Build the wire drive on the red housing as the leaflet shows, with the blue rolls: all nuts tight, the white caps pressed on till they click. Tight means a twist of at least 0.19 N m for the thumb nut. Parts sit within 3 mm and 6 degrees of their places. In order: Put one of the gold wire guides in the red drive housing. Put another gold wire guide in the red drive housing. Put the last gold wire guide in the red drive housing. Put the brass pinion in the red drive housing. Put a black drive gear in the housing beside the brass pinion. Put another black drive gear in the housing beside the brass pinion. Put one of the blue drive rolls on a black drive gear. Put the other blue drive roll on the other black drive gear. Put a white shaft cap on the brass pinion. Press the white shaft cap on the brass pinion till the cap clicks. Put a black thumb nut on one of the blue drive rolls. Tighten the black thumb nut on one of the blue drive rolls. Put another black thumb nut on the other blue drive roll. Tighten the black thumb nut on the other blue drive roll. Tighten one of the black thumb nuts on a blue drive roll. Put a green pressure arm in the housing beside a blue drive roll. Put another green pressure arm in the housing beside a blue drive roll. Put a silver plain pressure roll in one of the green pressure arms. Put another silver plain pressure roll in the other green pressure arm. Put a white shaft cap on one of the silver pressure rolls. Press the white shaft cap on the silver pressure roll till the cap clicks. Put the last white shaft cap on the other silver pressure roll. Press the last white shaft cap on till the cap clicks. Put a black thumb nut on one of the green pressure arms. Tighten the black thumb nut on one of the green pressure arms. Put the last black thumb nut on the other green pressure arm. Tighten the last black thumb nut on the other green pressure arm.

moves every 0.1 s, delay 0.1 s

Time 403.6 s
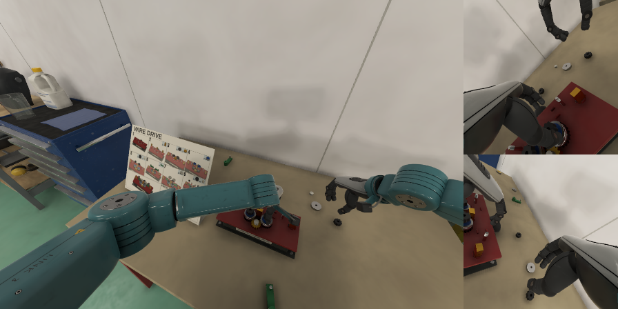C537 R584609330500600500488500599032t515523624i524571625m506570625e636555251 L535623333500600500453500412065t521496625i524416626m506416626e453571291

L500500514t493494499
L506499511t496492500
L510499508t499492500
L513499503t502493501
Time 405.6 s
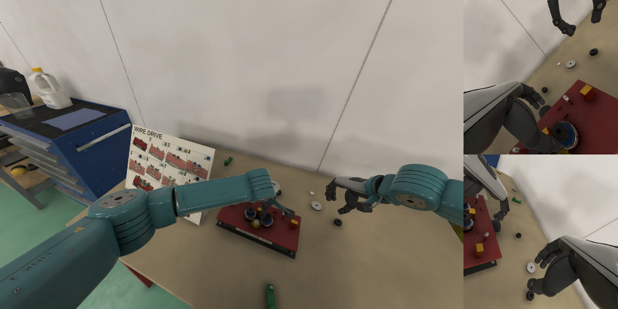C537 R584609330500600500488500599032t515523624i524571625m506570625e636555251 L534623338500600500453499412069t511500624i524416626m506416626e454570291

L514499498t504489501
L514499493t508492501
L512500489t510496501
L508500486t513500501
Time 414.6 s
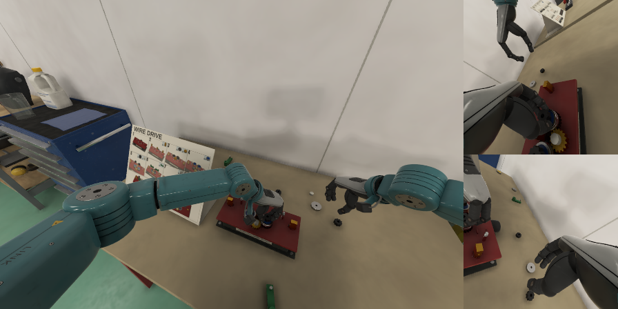C537 R584609330500600500488500599032t515523624i524571625m506570625e636556251 L532625328500600500405500470016t515470624i525438625m506438624e444566293

hold
L500500500500516501500
L500500500500533501500
L501499500500536500500
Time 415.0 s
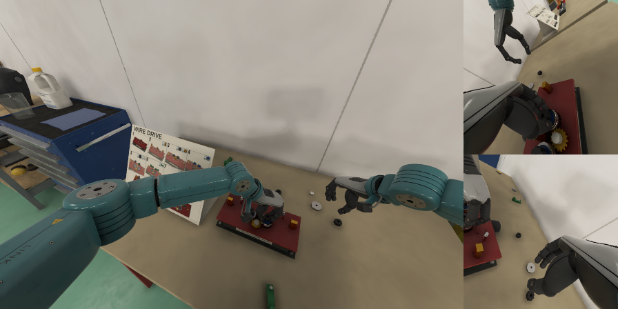C537 R584609330500600500488500599032t515523624i524571625m506570625e636555251 L532625328499600500402499480016t515470624i525438625m506438624e445566294

L501499500500522499500
hold
hold
hold
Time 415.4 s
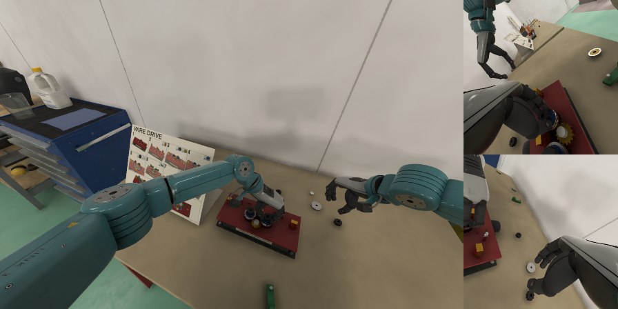C537 R584609330500600500488500599032t515523624i524571625m506570625e636555251 L532625328500600499401500513016t515470624i525438625m506438624e452567293

L500499500501515500500
L500499500501528500500
L501499500500522500500
L501499500500509500500
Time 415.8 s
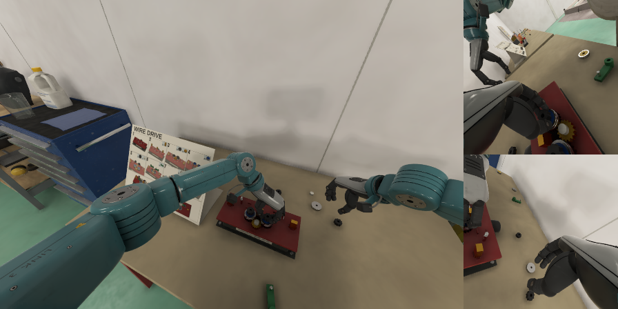C537 R584609330500600500488500599032t515523624i524571625m506570625e636555251 L532625328500600500405500532016t515470624i525438625m506438624e458567292

hold
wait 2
Lt502482494i498510497m500508497
Lt500499500i500500501m500501500
L500498500t500501500i500499500m500499500
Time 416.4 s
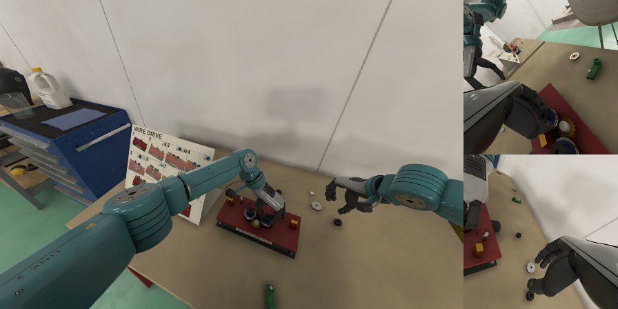C537 R584609330500600500488500599032t515523624i524571625m506570625e636555251 L532625328500600500408500539017t515470624i525438625m506438624e462566291

Lt500501500i500498500m500498500
Lt500501499i500498499m500498499
Lt500501499i500497499m500497499
Lt500506500i500493500m500493500
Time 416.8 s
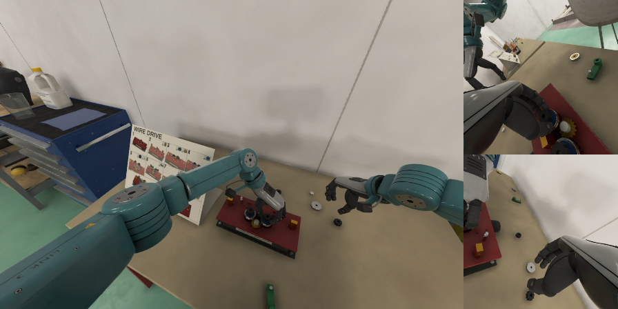C537 R584609330500600500488500599032t515523624i524571625m506570625e636555251 L532624328500600500408500539022t515473624i525436626m506436625e462566291

Li499493500
Lt500504500
Lt500501500m500498501
hold
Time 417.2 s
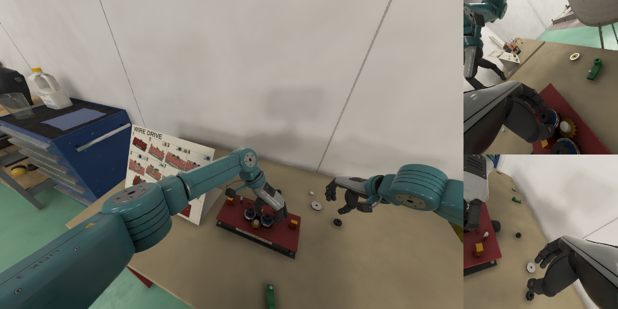C537 R584609330500600500488500599032t515523624i524571625m506570625e636555251 L532624328500600500408500539034t515478624i524429625m506429625e462566291

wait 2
L500501500
L500502500500491500500
L500501500500475501500
L499500500500463501500e458501507
L499500499500459500500
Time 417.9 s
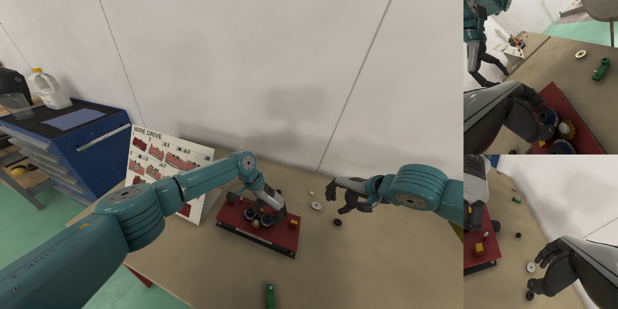C537 R584609330500600500488500599032t515523624i524571625m506570625e636555251 L532625328499600500403499524035t515478624i524428625m506428625e456567292

L501500498500458499500e472503501
L502500499500458499500e483514495
L501500499500456499500
L500499500500455499500
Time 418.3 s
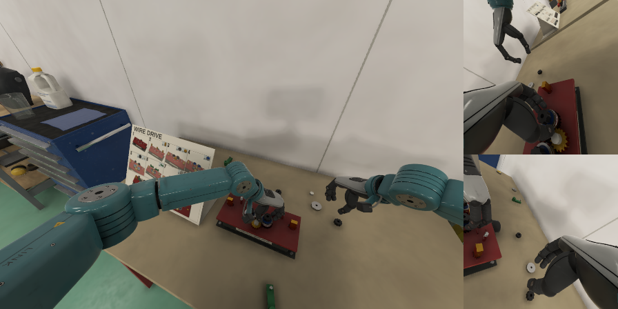C537 R584609330500600500488500599032t515523624i524571625m506570625e636555251 L532625327499600500406499466035t515478624i524428625m506428625e444569293

L500499501501454499500e510507497
L501499501501453500500
L501500501501456500500
L500500501500472500500
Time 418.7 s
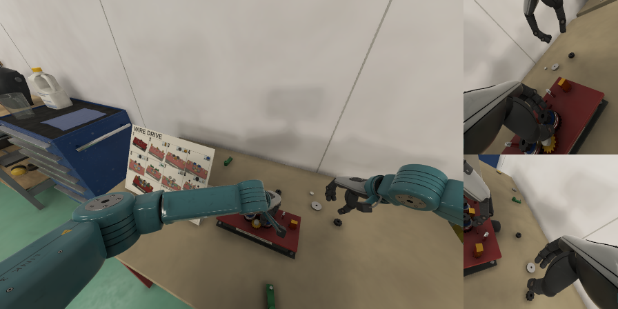C537 R584609330500600500488500599032t515523624i524571625m506570625e636556251 L532625327500600500446500416035t515478624i524428625m506428625e447573291

L499500501500488501500
hold
hold
L501500499500501500500
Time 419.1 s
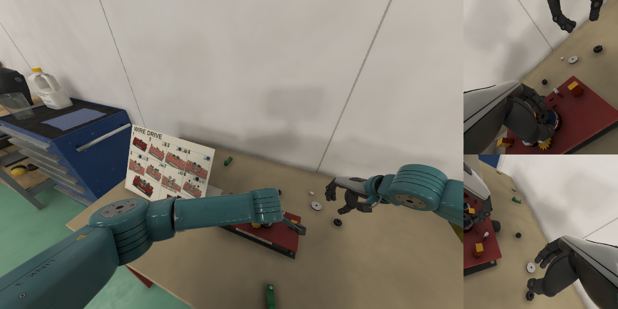C537 R584609330500600500488500599032t515523624i524571625m506570625e636556251 L532625328500600500470500405035t515478624i524428625m506428625e452575289

hold
L500500500
Lt500495500i500505500m500505500
hold
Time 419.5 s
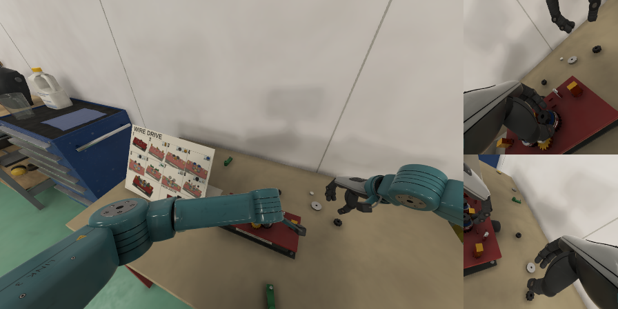C537 R584609330500600500488500599032t515523624i524571625m506570625e636556251 L532625328500600500469500405035t515478624i524428625m506428625e452575290

L500499500i500505500m500505500
Lt500497500i500505500m500505500
Lt500497500i500505500m500505500
Lt500497500i500505500m500505500
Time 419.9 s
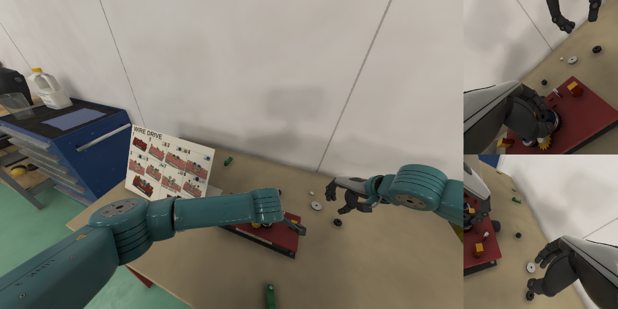C537 R584609330500600500488500599032t515523624i524571625m506570625e636556251 L532624328500600500469500405023t515473624i524435625m506435626e452575290

L500501500500510500500t500501500i500505500m500501500
L500501500500529500500t500494499i499503499m500504498e481491506
L500501499500543500500t502480494i498509497m500510496
L499501499499548500500t503467487i497515494m499516493
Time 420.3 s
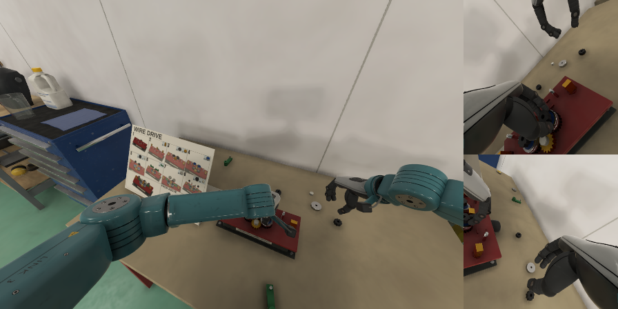C537 R584609330500600500488500599032t515523624i524571625m506570625e636556251 L532625328499600500445500416020t516472624i524438626m506437625e449573291

L500500500499538499500t503465485i497517493m499517492
L500499500500519499500t503466485i497519493m499518491
L500499500500506499500i497518493
hold
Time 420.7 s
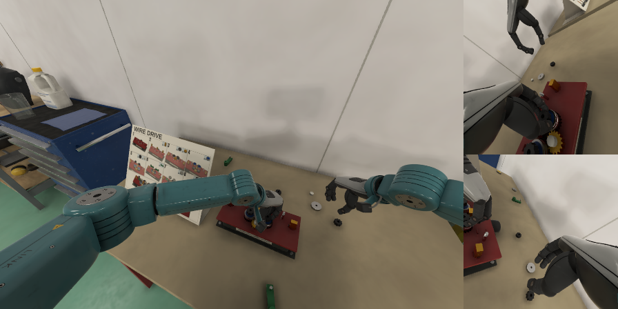C537 R584609330500600500488500599032t515523624i524571625m506570625e636556251 L532625327500600500415500447016t516470624i524439625m506438625e443569292

hold
L500500500500516501500e502489504
L500500500500532501500
L500500500500535500500
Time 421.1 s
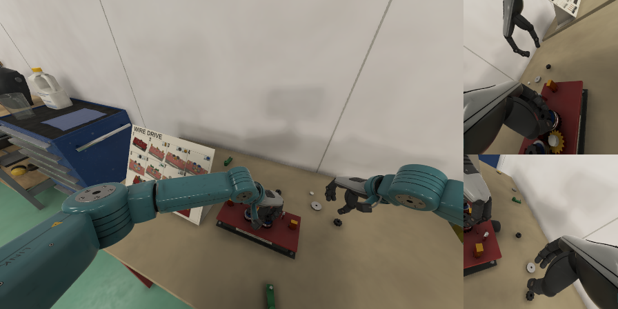C537 R584609330500600500488500599032t515523624i524571625m506570625e636556251 L532625327499600500408499461016t516470624i524439625m506439625e443568293

L500500500500521499500
hold
hold
L500500501500516501500
